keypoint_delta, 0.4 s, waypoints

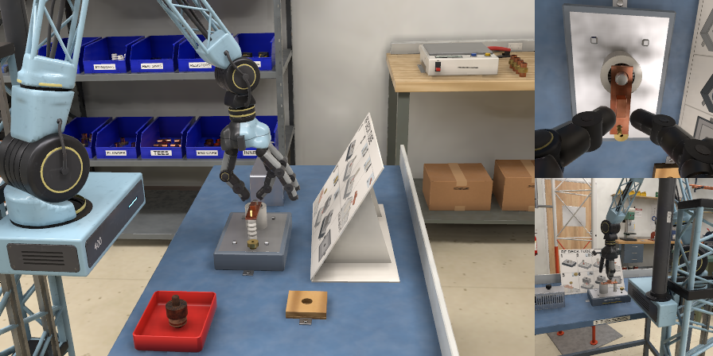R -57 569 1399, 8 100 -2, 99 -8 -12, 14, tips 0 -20 175, 30 97 176, 0 17 178, -30 97 175. Camera 1520, -1 36 93, 100 4 0

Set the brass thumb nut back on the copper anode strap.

R500497500496501501505500500t500499501i500526483m500502500r500526483
